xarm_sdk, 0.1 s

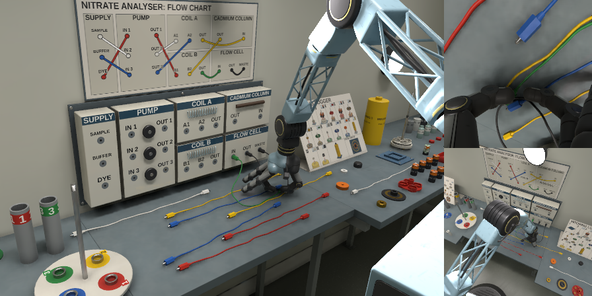R 734 -293 10, 16 -10 -98, 75 66 5, 13, tips 0 -17 153, 30 125 157, 0 19 161, -30 125 157. Base. Camera 13 701 652, 67 -65 -37, -68 -73 3
arm.set_servo_cartesian([733.7, -293.1, 10.3, 177.0, 10.3, 130.7])
arm.set_gripper_position(72)
arm.move_thumb(0.0, -17.5, 153.0)
arm.move_index(30.3, 124.9, 156.9)
arm.move_middle(0.0, 18.7, 160.6)
arm.move_ring(-30.3, 124.9, 156.8)
base.move(0.0, 0.0, 0.0)

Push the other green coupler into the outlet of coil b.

arm.set_servo_cartesian([734.4, -291.4, 3.5, 176.9, 10.0, 130.8])
arm.set_gripper_position(101)
arm.move_thumb(0.0, -22.9, 160.5)
arm.move_index(30.3, 124.3, 156.6)
arm.move_middle(0.0, 18.8, 160.5)
arm.move_ring(-30.3, 124.3, 156.8)
